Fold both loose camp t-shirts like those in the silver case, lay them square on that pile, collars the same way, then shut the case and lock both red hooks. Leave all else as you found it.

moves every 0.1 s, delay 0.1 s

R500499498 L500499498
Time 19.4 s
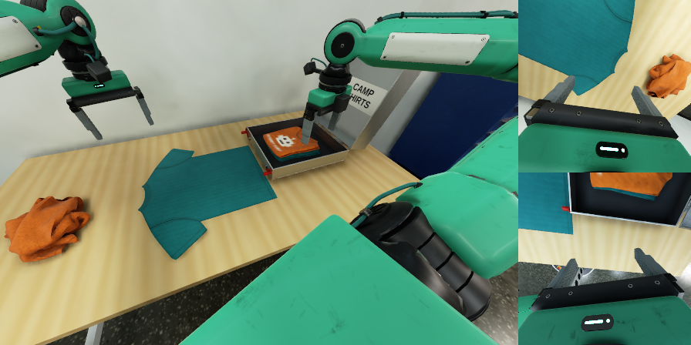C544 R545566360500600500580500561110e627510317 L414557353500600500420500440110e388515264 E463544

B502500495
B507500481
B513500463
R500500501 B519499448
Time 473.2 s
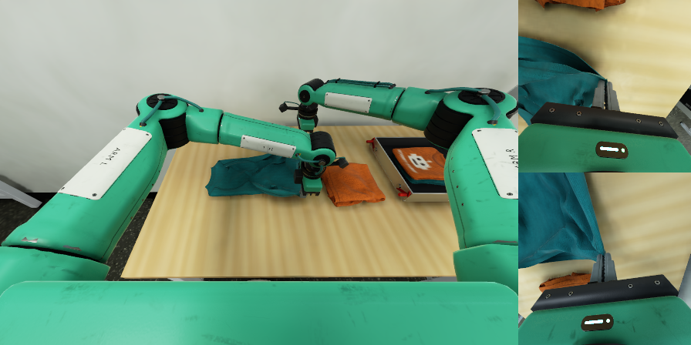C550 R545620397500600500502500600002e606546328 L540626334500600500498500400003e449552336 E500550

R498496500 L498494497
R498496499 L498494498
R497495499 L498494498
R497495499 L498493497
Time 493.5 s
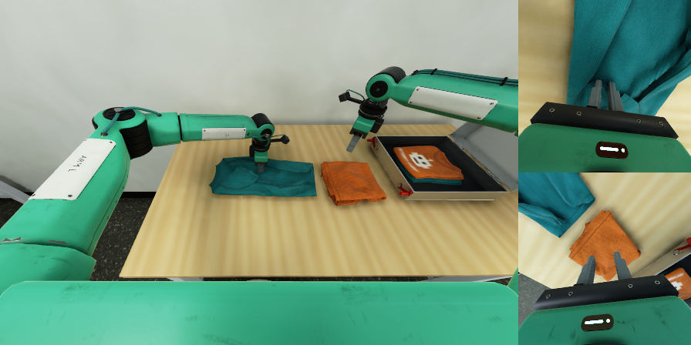C550 R584602369500600500559500581035e643536297 L504638374500600500498500400013e422560335 E500550

L499499499500500500494
L499499499500500500495
hold
hold
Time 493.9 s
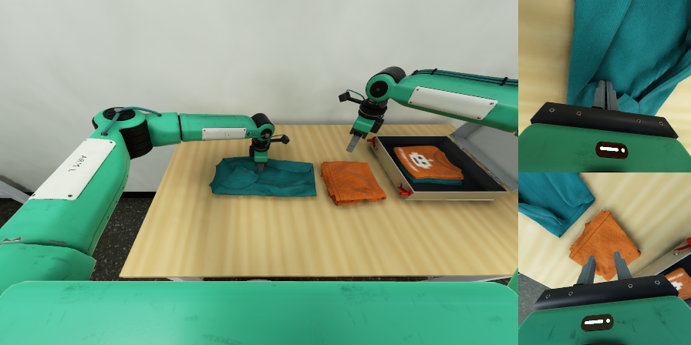C550 R584602369500600500559500581035e643536297 L504638374500600500498500400001e422560335 E500550

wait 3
L499498499500500500510
L499498499500500500520
L499498500
L499498500500500499509
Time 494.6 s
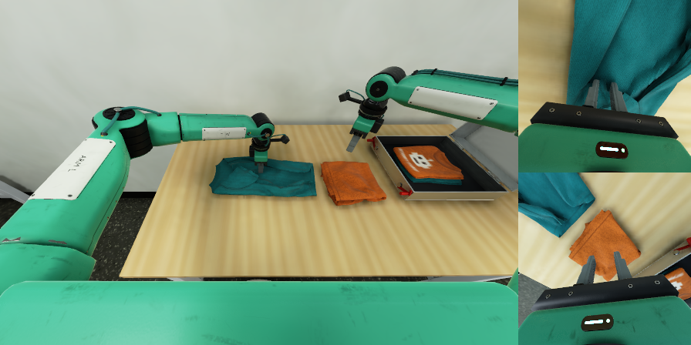C550 R584602369500600500559500581035e643536297 L504638374499600500498500400021e422560335 E500550

L499497499
hold
hold
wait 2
L499501500
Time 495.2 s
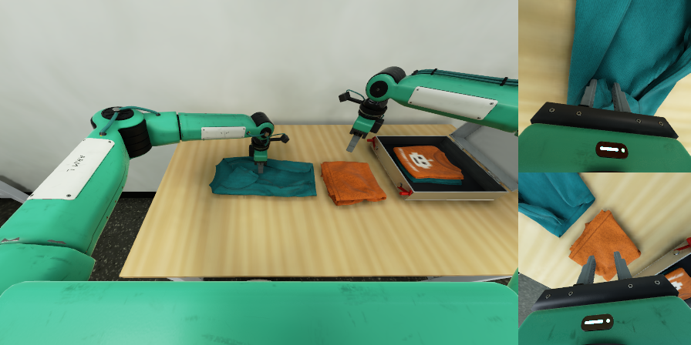C550 R584602369500600500559500581035e643536297 L504637374500600500498500400030e422559335 E500550

hold
L499502499
hold
L499501499
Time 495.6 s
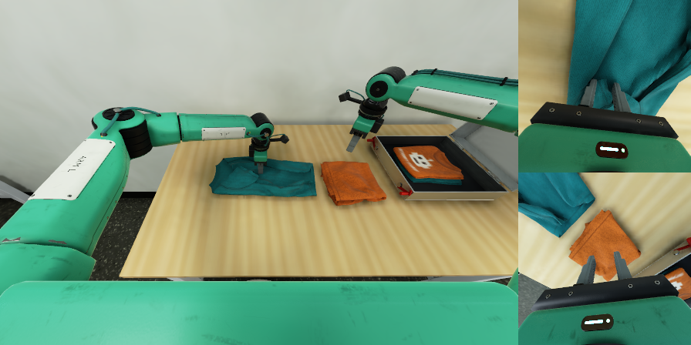C550 R584602369500600500559500581035e643536297 L504638374500600500498500400030e422560335 E500550

L499501499
L499502499
L499502499
hold
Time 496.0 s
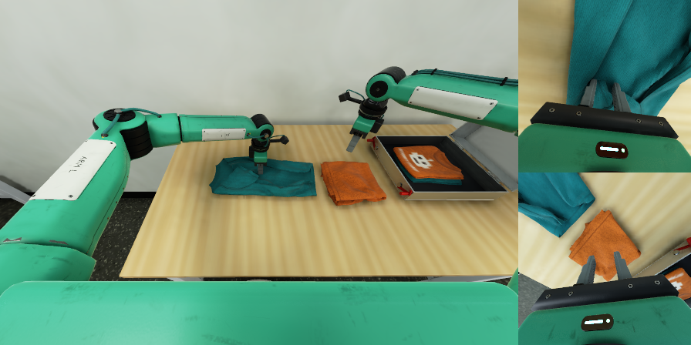C550 R584602369500600500559500581035e643536297 L504639374500600500498500400030e422560335 E500550

L499501499
L499499499
hold
hold
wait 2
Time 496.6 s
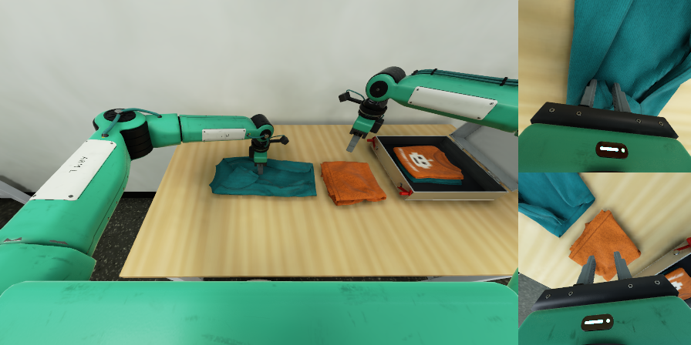C550 R584602369500600500559500581035e643536297 L504639374500600500498500400030e422561335 E500550

hold
hold
L499499499500500500492
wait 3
L500500499500500500497
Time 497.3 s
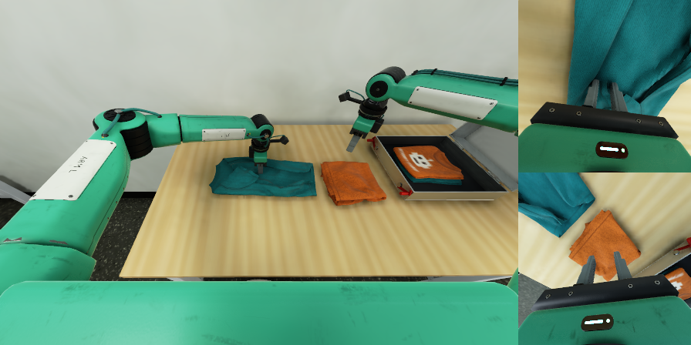C550 R584602369500600500559500581035e643536297 L504639374500600500498500400022e422561335 E500550

hold
hold
hold
L499499499500500500492
hold
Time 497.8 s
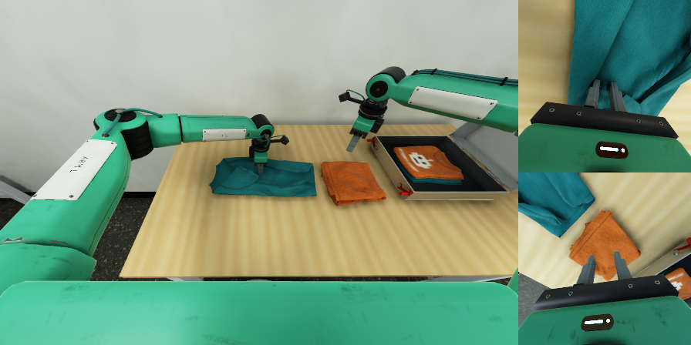C550 R584602369500600500559500581035e643536297 L504639374500600500498500400020e422561335 E500550

hold
hold
L499499498500500500494
L499499499500500500494
hold
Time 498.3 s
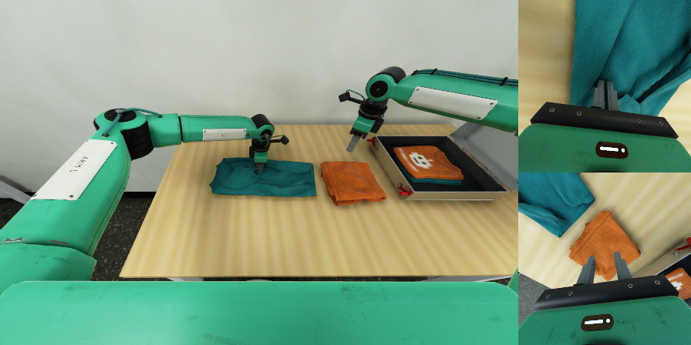C550 R584602369500600500559500581035e643536297 L504639374500600500498500400004e422561335 E500550

L499500499
hold
hold
L499499499
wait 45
L499496498502500500500
L499493497503500500500
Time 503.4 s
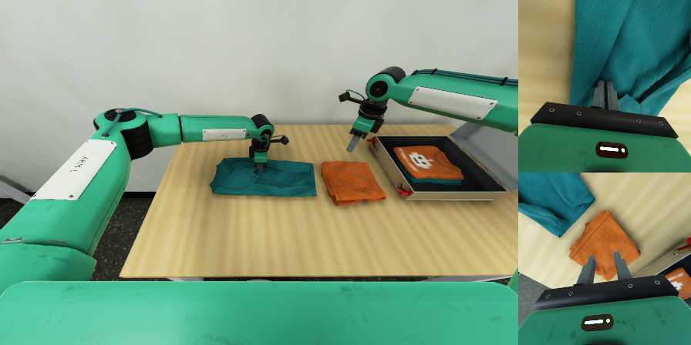C550 R584602369500600500559500581035e643536297 L504639374500600500498500400004e422561335 E500550

L499490496505500499500
L499488494507499499500
L498489491508499500500
L498492489509500500500
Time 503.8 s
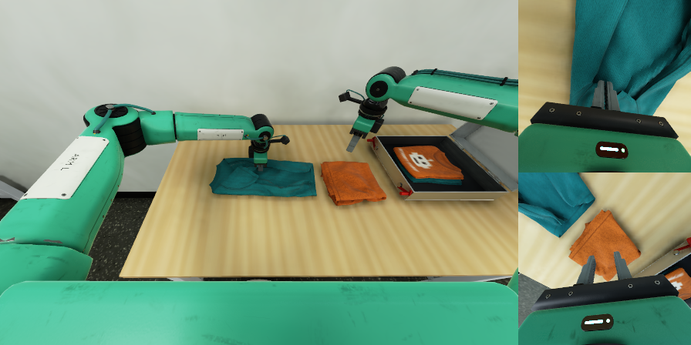C550 R584602369500600500559500581035e643536297 L504635372500600509499509400004e420558334 E500550

L498495487510500500500
L497497486510500500500
L496499487509500500500
L497501487508500500500
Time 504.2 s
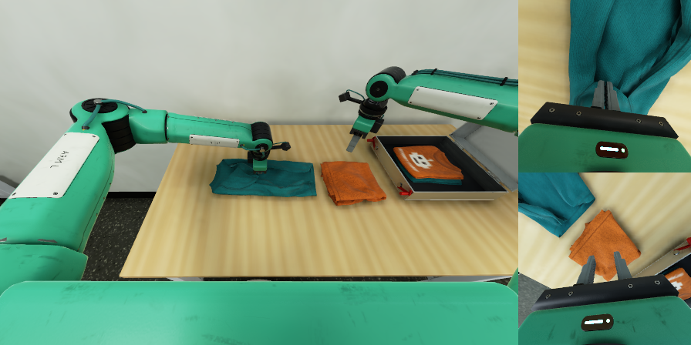C550 R584602369500600500559500581035e643536297 L503634367500597523499523403004e416554334 E500550

L497503489506500500500
L498503492505500500500
hold
hold
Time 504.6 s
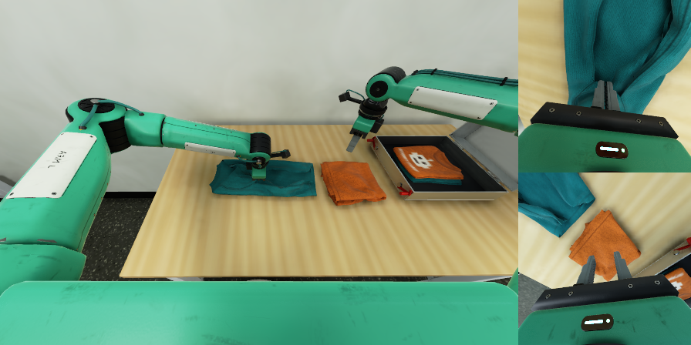C550 R584602369500600500559500581035e643536297 L502635364500595531499531405004e414554333 E500550

hold
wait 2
L499499498500500499517
hold
hold
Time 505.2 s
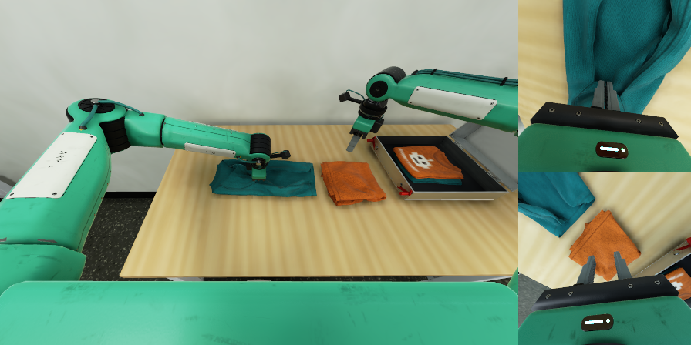C550 R584602369500600500559500581035e643536297 L502635363501595531499531405005e414554333 E500550

hold
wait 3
R498499497501502500500 L499495498
R497500495501504500503 L499490497499501501503
R496501492502507500500 L499485495
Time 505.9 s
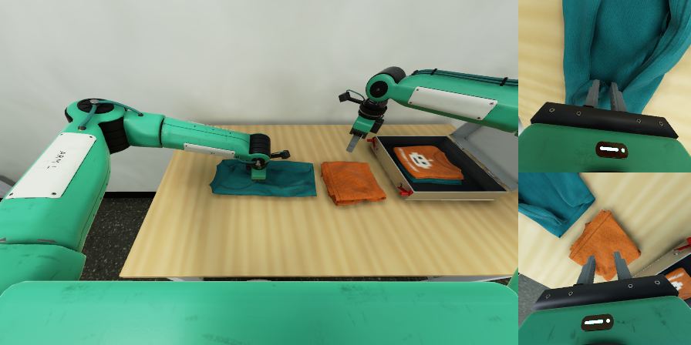C550 R583602369500600501560500580035e643536297 L502634363501595531499531405021e414554333 E500550

R495502491502509500500 L500482494498500500500
R493502489502511500500 L500481495497499500500
R491503487503512501500 L501481499496499500504
R489505486503513501500 L505483502496496499500
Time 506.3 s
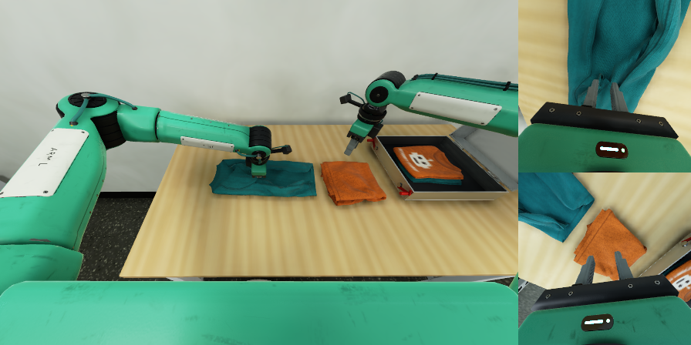C550 R582603365500600503569498572038e644536295 L502628362500596528498528404024e413550333 E500550

R489506485502513501500 L509484505496492499500
R489507485502513501500 L512486509495489498500
R489507485503513501500 L515487511495487497504
R487507485503512501500e500500500 L517488512495484497500
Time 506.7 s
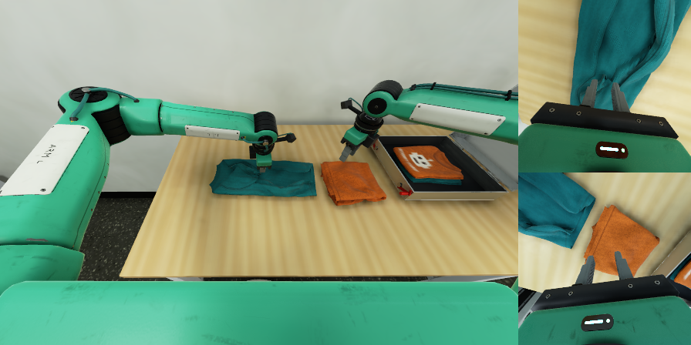C550 R577606360500600507582496557038e646538293 L506621364499598521509521403028e417548334 E500550

R487507485502512501500e498498502 L519488513495482497500
R487508487502512501500 L521490513496482497500
R488508488502511501500 L522491513496482497505
R488508489502510501500 L522493511497481497500
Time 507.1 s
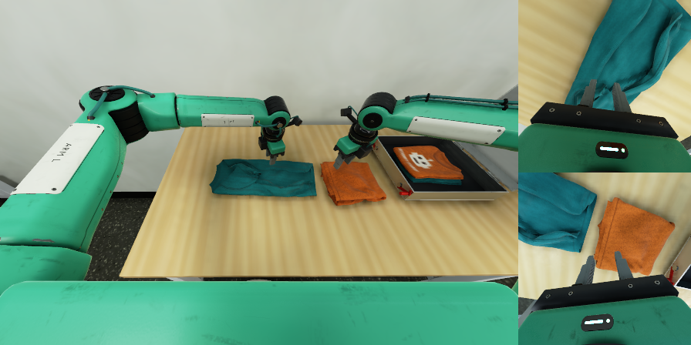C550 R572609354500599511591496541038e646537293 L514617370499599514534513407032e426548336 E500550

R488508490502510501500 L521494509498482497500
R488508492502510501500 L520496507499483498500
R489508493501509501500 L519498505499484499500
R490508495501508501500 L519499503500485499500
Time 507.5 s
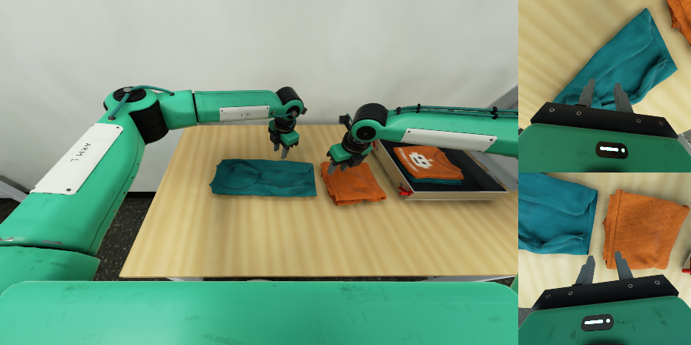C550 R568613350500599514596496527038e645539294 L524614374500600509558508419037e437549337 E500550

R491508496502508501503 L519500502501486499503
R490508497502508502500 L519502501501486499500
R490508497501507502500 L518503501501486499500
R491508497501507502500 L518504501501486499500
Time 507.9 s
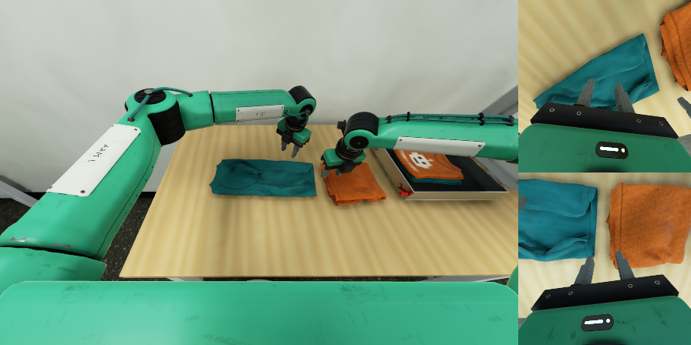C550 R564617348500599516599498515041e644540297 L532615376499600509574507433040e447550336 E500550

R491508497501507503500 L519505501501486499500
R491508497502507504500 L520507500501485500500
R492508497502506504500 L520509500501485500500
R492508497501506504500 L520510500501485500500
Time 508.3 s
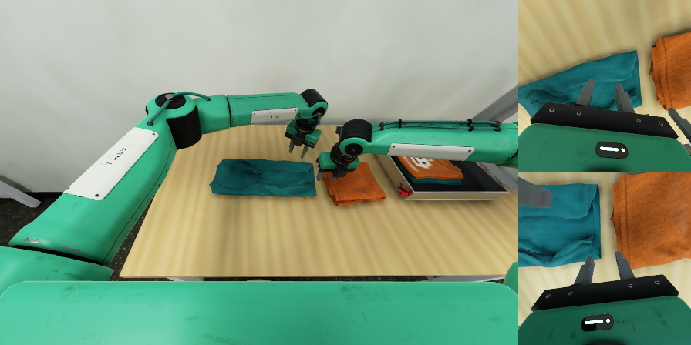C550 R560621347497598517600502504041e643543298 L541618377497600509587507451040e457552335 E500550

R492508498501505504500 L520511500501485501503
R492509498501505504500 L520512500502485501500
R492508499501505504500e498504503 L519512499502485501500
R493507499501504504500 L517511499502487501500
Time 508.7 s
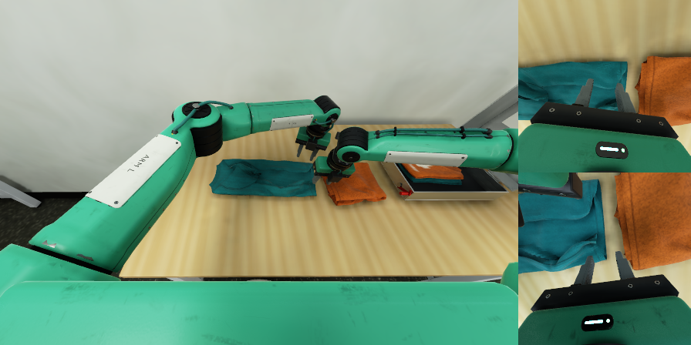C550 R557625347493598519600508496041e643546299 L550623377494599509595509471043e469556332 E500550

R494506499501503503500 L514510499501489501500
R496504499500502502500 L510508498501492501500
R496502499500501502500 L507506498501494501500
L503502499501497500500
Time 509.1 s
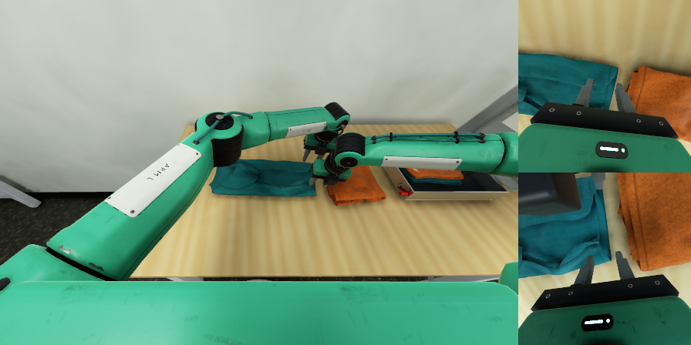C550 R555628347489597520599513491041e642547300 L556628377490599509599511488043e480559328 E500550

hold
hold
hold
R498505499 L499504500
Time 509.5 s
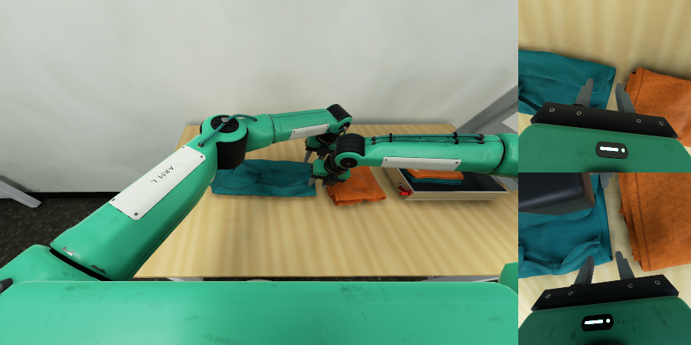C550 R554628347488597520599514491041e642548299 L557629377490599510599511491043e482560327 E500550

R497511499 L500510500501501500500
R496515498500501500500 L500514501502501500500
R496516498 L499515501502501499500
R496515499501501500500 L499514500502501499500
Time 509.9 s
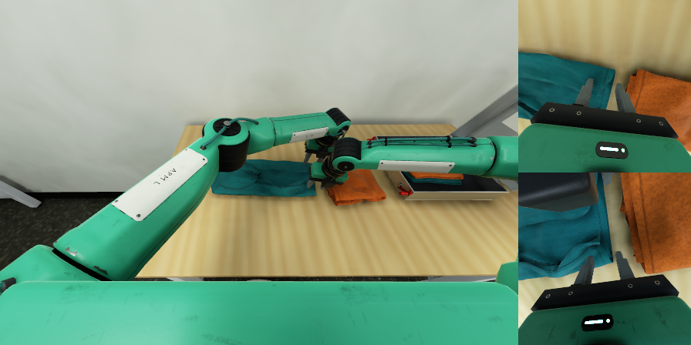C550 R554633347488597520599514490041e641550301 L558633378490599511599511490043e483562326 E500550

R497512499 L499512500e503515496
R498506499 L499506500501500500500
L499502499
hold
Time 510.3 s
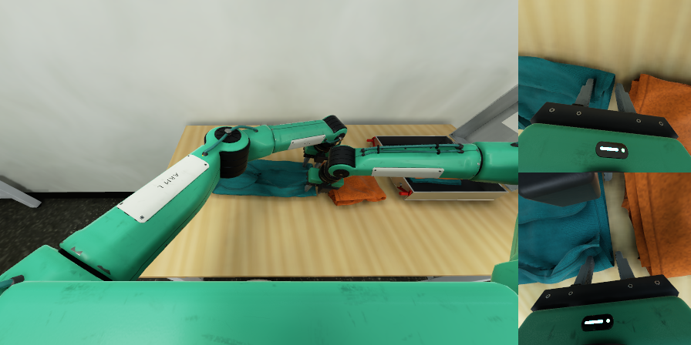C550 R553638346488597521598514490041e640553302 L558638378491599513599511489043e483567326 E500550

R499499499
hold
R499500499 L499500499
R499501499 L499501499
R499501500 L499501499
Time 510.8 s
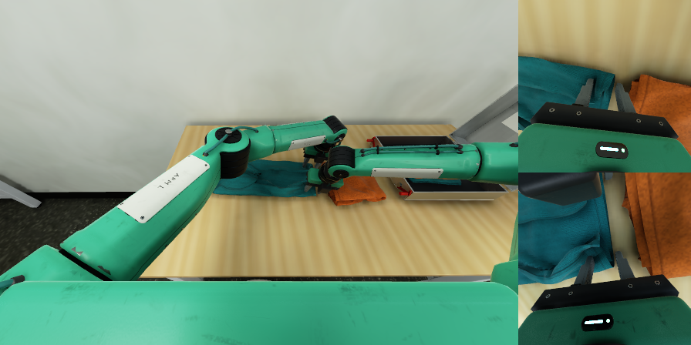C550 R553638346488597521598514490041e640553302 L558639379491599513599511489043e483567326 E500550

R499501500 L498501499
R498501499 L498501499
R498501499 L498501499
R499502499 L499501499
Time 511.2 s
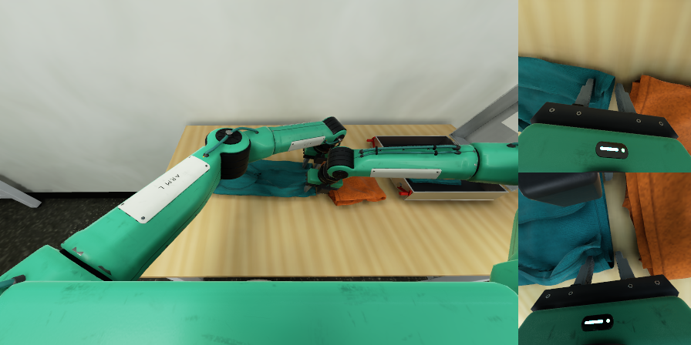C550 R552639347488597521598514490042e640553303 L558640379491599513599511489043e483567325 E500550

L499502499
R499501499
R499501499500500500496 L498502499500500500495
R498501499
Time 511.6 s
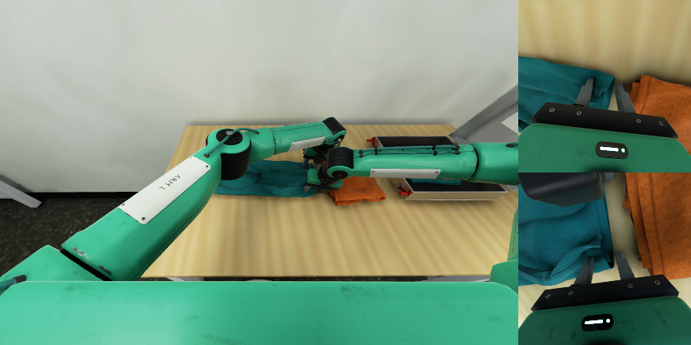C550 R553639347489597521599514490041e640553303 L558640379491599513599510489042e483568326 E500550

R497501500500500500492 L497501500500500500495
hold
R497500500500500501497 L497500500500500500492
R497500500500500501500 L497501499
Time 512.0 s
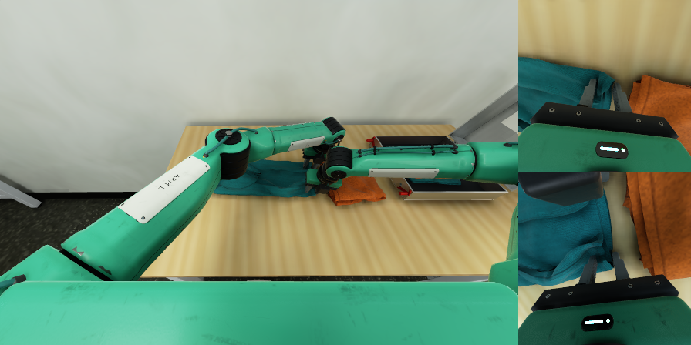C550 R552639347489597521599513490027e639553304 L557640379491599513599511489026e483568326 E500550

R497501500500500500493 L497501499500500500497
R497500499
R497500499500500500496 L497501500501500499494
hold
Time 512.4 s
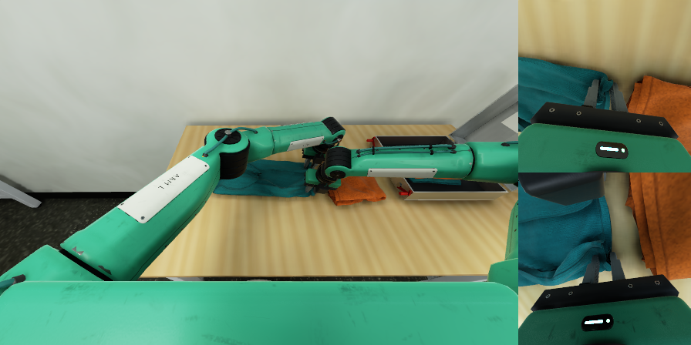C550 R551640347489597521599513490018e639554304 L557640379490599513599511489018e482567326 E500550

R497500500500500501494 L497501499500500500495
R497501500 L497501499
L497501499
hold
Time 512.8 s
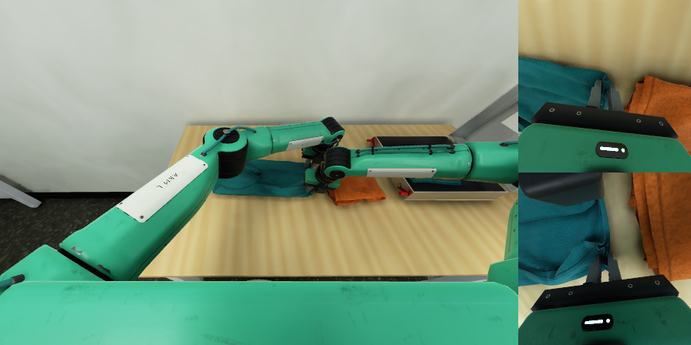C550 R551640347488597521598514490012e638554304 L556640379490599513599511489013e481567326 E500550

hold
hold
hold
R499501499500500499494 L498501500500500500494
R499501499500500499494 L498501500500500500494
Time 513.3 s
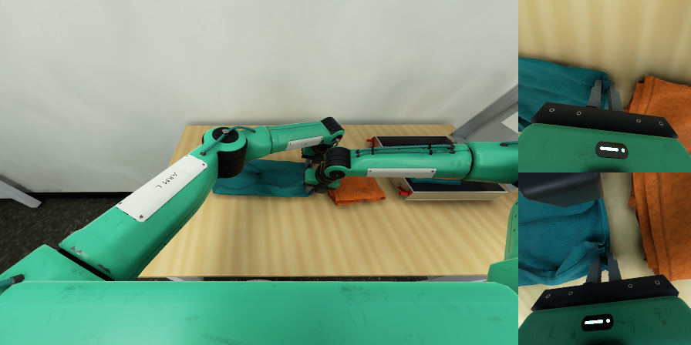C550 R551640347488597521598514490011e638554304 L556640379491599513599511489013e481567327 E500550

R499501499
hold
hold
R500501499500500500490
hold
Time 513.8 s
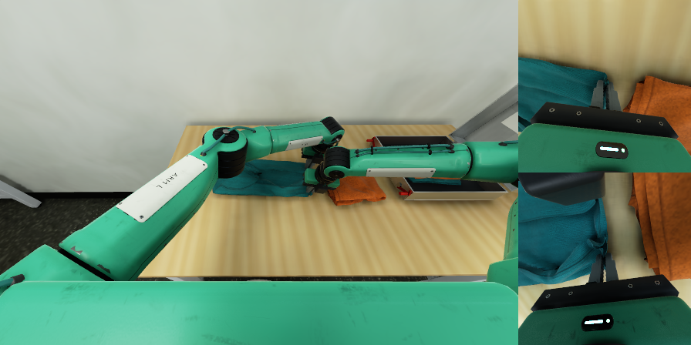C550 R550639347489597521599514490006e638554305 L556640379490599513599511489006e481567327 E500550

hold
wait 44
R496493499499501499500 L495493499500501498500
R494484499499502498500 L492484499
R491475500499503496500 L490476500499502497500
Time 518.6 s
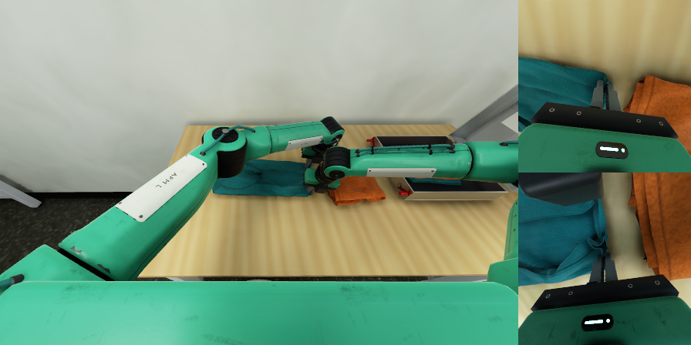C550 R550639347489597521598514489004e638553305 L555639379491599513599510489006e479567327 E500550

R490471499499503496500 L490471499498503497500
R491473499499503497500 L490473499499503497500
R493478499500503497500 L492477499499502498500
R496487499e494491505 L496487499499501499500
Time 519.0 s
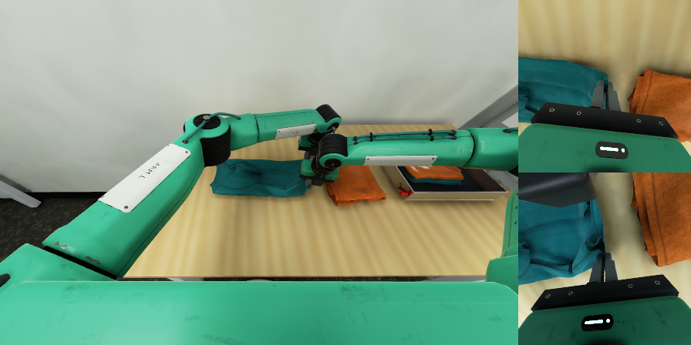C550 R547628347494598520599509485004e635548308 L552628379496599512599506485005e471561331 E500550

L498495499
hold
L499499499
hold
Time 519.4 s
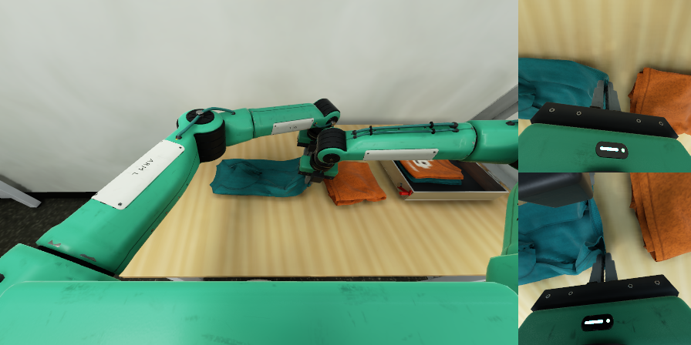C550 R546625347496598520598507483004e633546309 L551625379497599511599505484005e469559332 E500550

R499498499 L498498499
R497494499500500499500 L496494499500500499500
R494489500499499498500 L494489499500500498500
R490483500499499497500 L490483499499499497500
R486478500499499496500 L486478500498499497500
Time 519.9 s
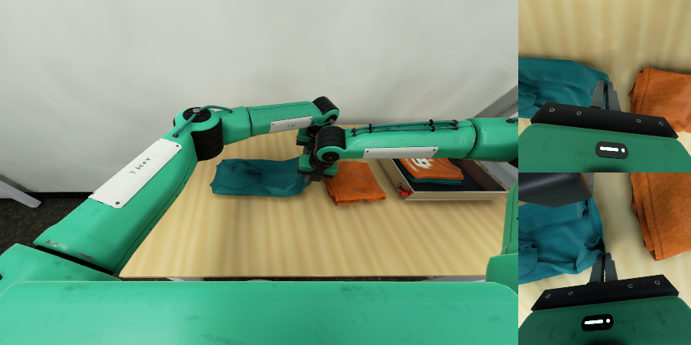C550 R545623347497598519599506484004e632545310 L550623379498599511599504484005e467558333 E500550

R482474500499498494500 L482474500498499496500
R479473500499498494500 L478472500497498495500
R476474499499498493500e469480519 L473475500497498494500
R474478499499497493500 L471478500497498494500
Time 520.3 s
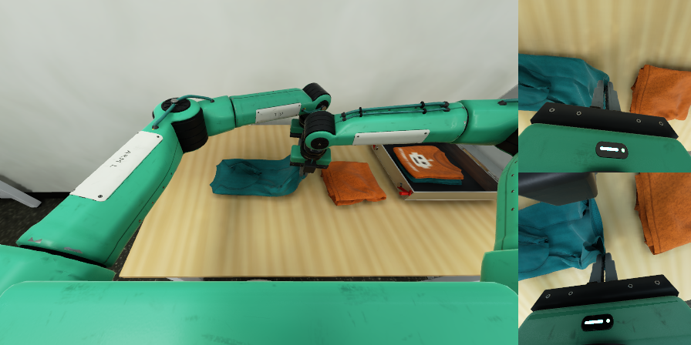C550 R538613347504598518599498486004e624538316 L543613379503600508599498486005e456554335 E500550

R471480500499496493500 L468481500496497494500
R469482500499496493500 L466482500496496493500
R467484501499496492500 L463484500496496493500
R466487500499496492500e455488517 L461487500496496493500
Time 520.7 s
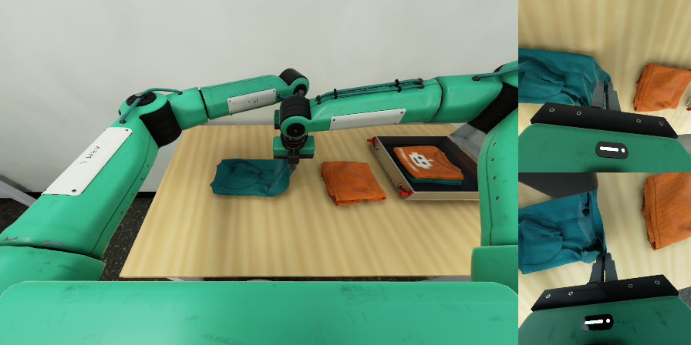C550 R527604347513598517599488492004e609531324 L530604380513599504599488491005e439552337 E500550

R465490500499496493500e455491515 L461490500496496493500
R466492500499496493500e454494513 L461493500497497493500
R466497500499497493500e456496511 L462498500499497493500
R466502500500497494500 L462503500499497493500
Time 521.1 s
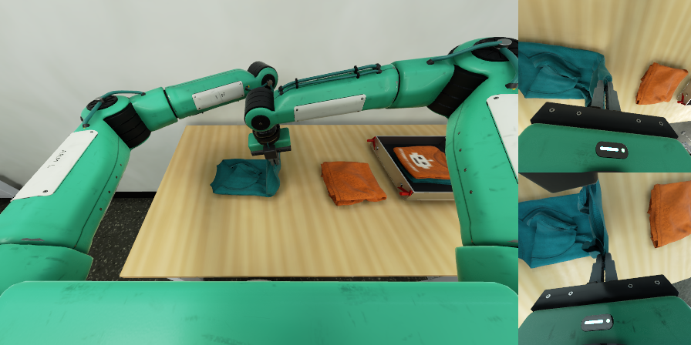C550 R513600348523596516597477498004e591527330 L514600380523597500597477497005e420553335 E500550

R465507500500497494500 L462507500499497493500
R464511500500497493500 L462510501500498494500
R465514501500498493500 L462514501500498494500
R467516501500498494500 L464516501500498494500
